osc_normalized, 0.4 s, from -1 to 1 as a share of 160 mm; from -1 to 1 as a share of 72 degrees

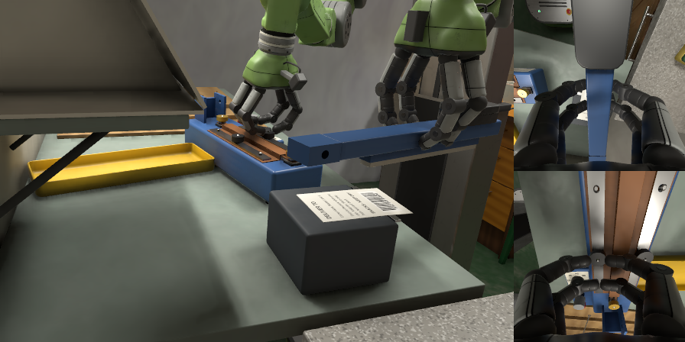R 495 65 74, 0 -17 -98, 100 1 0, 16, tips 18 -18 130, 18 15 129, -18 8 126, -18 -8 126. L 483 396 160, 0 0 -100, 1 100 0, 29, tips 18 22 146, 18 -23 146, -18 -23 146, -18 22 146. Base. Camera 926 732 292, -50 -79 -35, -85 52 5

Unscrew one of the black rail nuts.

[0.082, 0.048, 0.003, 0.001, 0.003, 0.700, 0.99, 0.000, 0.023, -0.009, 0.000, -0.030, -0.008, 0.000, -0.025, -0.010, 0.000, 0.025, -0.010, 0.000, 0.000, 0.000, 0.000, 0.000, 0.000, 0.77, 0.000, 0.000, 0.000, 0.000, 0.000, 0.000, 0.000, 0.000, 0.000, 0.000, 0.000, 0.000, 0.000, 0.000, 0.000]
